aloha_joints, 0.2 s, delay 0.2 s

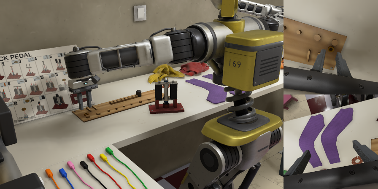R joints 101 78 -79 132 -74 105 -124, 299 -291 1052, 0 0 -100, 0 100 0, 110. L joints 74 63 -84 89 83 -81 30, 461 371 871, 0 0 -100, -6 100 0, 28. Torso joints 411. Base. Camera -619 805 1347, 78 -52 -36, -57 -82 -3
[1.293, 1.104, -1.471, 1.558, 1.447, -1.418, 0.517, 0.25, 1.755, 1.366, -1.372, 2.299, -1.284, 1.825, -2.168, 1.00, 0.411, 0.000, 0.000, 0.000]

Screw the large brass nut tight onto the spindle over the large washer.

[1.288, 1.101, -1.507, 1.550, 1.445, -1.379, 0.742, 0.25, 1.754, 1.366, -1.373, 2.299, -1.285, 1.823, -2.168, 1.00, 0.412, 0.000, 0.000, 0.000]
